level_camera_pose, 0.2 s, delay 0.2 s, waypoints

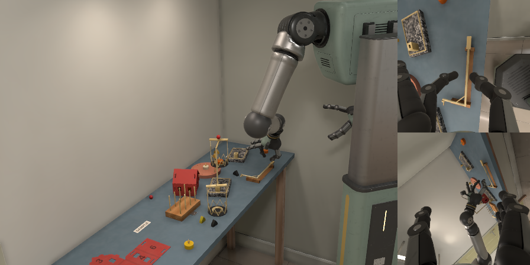R 565 603 1657, -86 34 37, 4 79 -62, 126, tips 0 -75 145, 23 74 147, 0 74 147, -23 74 147. L 293 781 1698, -8 90 43, 79 32 -52, 21, tips 0 20 144, 23 -102 129, 0 -18 147, -23 -102 129. Base. Camera 871, -2 35 94, 100 5 0
R641651664414534537504579438126t500500500i500500500m500500500r500500500 L573695674492590543579532448021t500500500i500500500m500500500r500500500 B500500500

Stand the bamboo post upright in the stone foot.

R641651664413534537505579438126 L572704675486591539579534449021t500501500
